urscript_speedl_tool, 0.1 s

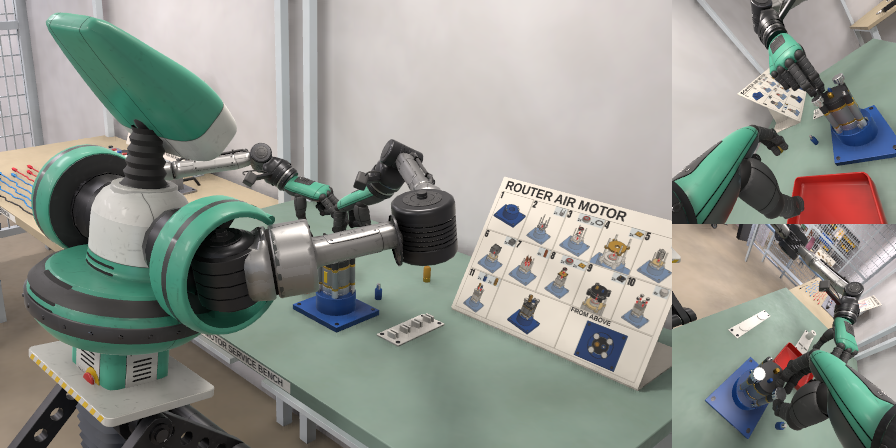R 37 569 1434, 1 100 -2, -78 2 63, 13, tips 14 33 124, 24 61 125, 6 61 124, -10 40 61, -21 40 55. L -22 601 1601, 32 94 -13, -86 34 38, 68, tips 15 -5 125, 24 -88 125, 6 -88 125, -10 -40 66, -22 -39 60. Base. Camera 722, 0 34 94, 100 -1 0

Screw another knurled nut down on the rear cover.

speedl(in_tool([-0.001, -0.002, -0.004, -0.01, 0.02, 1.80]), a=5) # right
rq_move(255) # right
set_thumb([0.000, 0.000, 0.000]) # right
set_index([0.000, 0.000, 0.000]) # right
set_middle([0.000, 0.000, 0.000]) # right
set_ring([0.001, 0.004, -0.015]) # right
set_little([-0.005, 0.008, -0.016]) # right
speedl(in_tool([0.000, 0.000, 0.000, 0.00, 0.00, 0.00]), a=5) # left
rq_move(74) # left
set_thumb([0.000, 0.000, 0.000]) # left
set_index([0.000, 0.000, 0.000]) # left
set_middle([0.000, 0.000, 0.000]) # left
set_ring([0.000, 0.000, 0.000]) # left
set_little([0.000, 0.000, 0.000]) # left
set_base([0.000, 0.000, 0.00])
